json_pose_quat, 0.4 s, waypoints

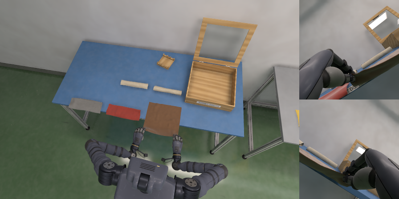R 459 -123 882, 86 12 -50, 49 7 87, 0, tips 16 41 125, 22 51 126, 4 48 126, -13 47 122, -27 48 109. L 467 130 885, 86 -12 -50, -49 7 -87, 0, tips 15 -42 126, 20 -55 126, 4 -49 127, -13 -47 122, -28 -49 110. Base. Camera 4 -65 2341, 45 12 -88, 20 -98 -4
{"right": {"position": [0.459, -0.123, 0.882], "rotation": [0.330, 0.569, 0.652, 0.378], "gripper": 0.000, "thumb": [0.016, 0.041, 0.125], "index": [0.022, 0.051, 0.126], "middle": [0.004, 0.048, 0.126], "ring": [-0.013, 0.047, 0.122], "little": [-0.027, 0.048, 0.109]}, "left": {"position": [0.467, 0.130, 0.885], "rotation": [0.329, -0.567, 0.654, -0.378], "gripper": 0.000, "thumb": [0.015, -0.042, 0.126], "index": [0.020, -0.055, 0.126], "middle": [0.004, -0.049, 0.127], "ring": [-0.013, -0.047, 0.122], "little": [-0.028, -0.049, 0.110]}, "base": [0.000, 0.000, 0.000]}

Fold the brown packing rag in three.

{"right": {"position": [0.485, -0.125, 0.902], "rotation": [0.253, 0.609, 0.685, 0.310], "thumb": [0.017, 0.060, 0.118], "index": [0.020, 0.039, 0.121], "middle": [0.005, 0.043, 0.123], "little": [-0.027, 0.049, 0.109]}, "left": {"position": [0.489, 0.130, 0.905], "rotation": [0.255, -0.608, 0.685, -0.310], "thumb": [0.017, -0.066, 0.117], "index": [0.020, -0.042, 0.122], "middle": [0.005, -0.043, 0.123]}}
